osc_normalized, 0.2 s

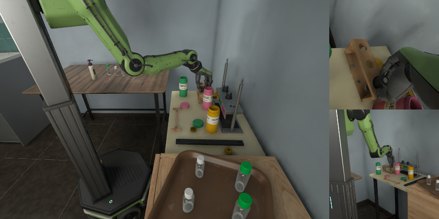R 593 -227 869, 0 -14 -99, 100 2 -1, 31, tips 15 24 124, 24 70 125, 6 71 125, -10 40 66. Base. Camera -9 -865 1292, 40 74 -55, 86 -50 -6

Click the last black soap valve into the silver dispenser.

[-0.001, 0.000, -0.003, 0.000, 0.000, 0.000, 0.38, 0.001, 0.005, 0.007, 0.000, -0.023, 0.003, 0.000, -0.019, 0.006, 0.000, 0.000, 0.000, 0.000, 0.000, 0.000]
